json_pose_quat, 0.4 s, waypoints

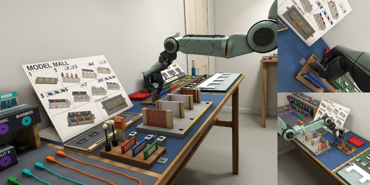R 692 -336 59, -5 -25 -97, 94 -34 4, 13, tips 19 40 148, 30 72 150, 8 73 150, -13 48 80. Base. Camera 523 670 281, 24 -95 -21, -97 -23 -10
{"arm": {"position": [0.692, -0.336, 0.059], "rotation": [0.090, 0.813, 0.567, -0.094], "gripper": 0.013, "thumb": [0.019, 0.040, 0.148], "index": [0.030, 0.072, 0.150], "middle": [0.008, 0.073, 0.150], "ring": [-0.013, 0.048, 0.080]}, "base": [0.000, 0.000, 0.000]}

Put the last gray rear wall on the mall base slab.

{"arm": {"position": [0.692, -0.336, 0.057], "rotation": [0.093, 0.813, 0.567, -0.092], "gripper": 0.012, "index": [0.030, 0.073, 0.150], "middle": [0.008, 0.071, 0.150]}}
